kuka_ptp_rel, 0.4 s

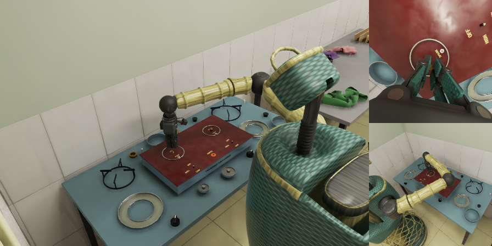R joints 94 24 87 99 -86 -88 -147, 719 57 141, 0 0 -100, -67 74 0, 11. Torso joints 603. Base. Camera -328 695 1080, 68 -47 -56, -60 -80 -6

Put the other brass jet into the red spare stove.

PTP_REL {A1 -0.60, A2 -0.06, A3 -0.32, A4 -0.60, A5 -0.36, A6 0.38, A7 -1.39}
GRIP(6.9)
